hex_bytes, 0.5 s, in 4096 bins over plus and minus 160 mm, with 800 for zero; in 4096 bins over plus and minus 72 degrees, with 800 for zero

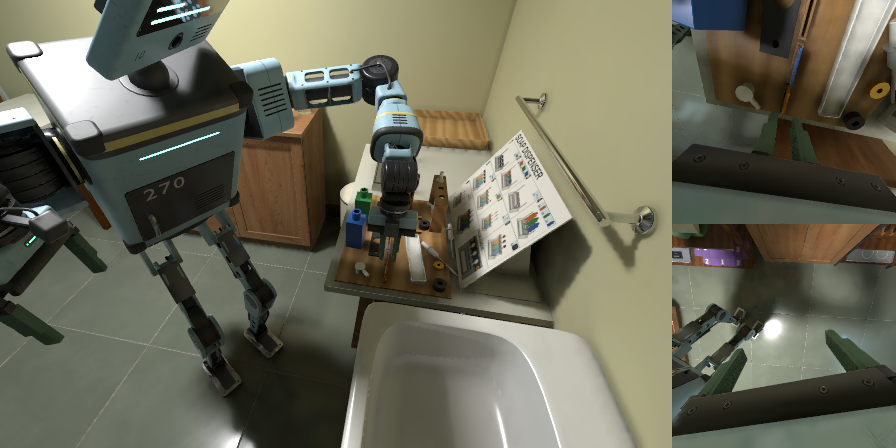R -374 361 275, 16 99 2, 8 1 -100, 110. L 123 571 557, -4 98 -20, 98 0 -21, 19. Base. Camera 657, -1 64 77, 100 1 0

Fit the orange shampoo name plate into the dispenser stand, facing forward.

8008008008008008000008087F9860800800800D32800800800
